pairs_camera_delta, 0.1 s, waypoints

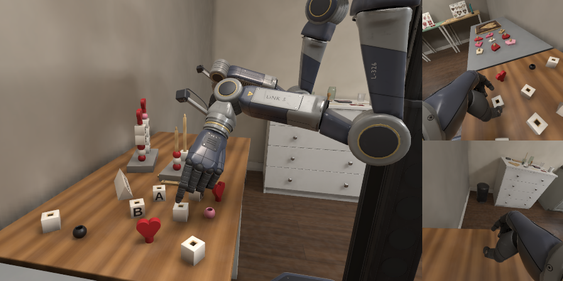R 6 -119 1122, -37 81 46, 54 -22 81, 27, tips 15 17 124, 15 76 126, 6 43 74, -10 40 66, -21 39 60. L -61 105 540, -41 87 28, 7 -28 96, 28, tips 15 -17 124, 15 -76 125, 7 -44 74, -10 -40 66, -21 -39 59. Base. Camera 321, 2 -96 -28

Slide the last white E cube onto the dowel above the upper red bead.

R: position x=+0 y=+0 z=+0 thumb thumb_x=+0 thumb_y=+0 thumb_z=+0 middle middle_x=+0 middle_y=+0 middle_z=+0 ring ring_x=+0 ring_y=+1 ring_z=-1 little little_x=+0 little_y=+0 little_z=+0 | L: position x=+0 y=+2 z=+1 rotation rx=+0.0 ry=+0.1 rz=+0.0 grip=+1 thumb thumb_x=+0 thumb_y=+0 thumb_z=+0 index index_x=+0 index_y=+0 index_z=+0 middle middle_x=+0 middle_y=+0 middle_z=+0 ring ring_x=+0 ring_y=+0 ring_z=+0 little little_x=-1 little_y=+0 little_z=+0 | base forward=+0 left=+0 turn_left=+0.0
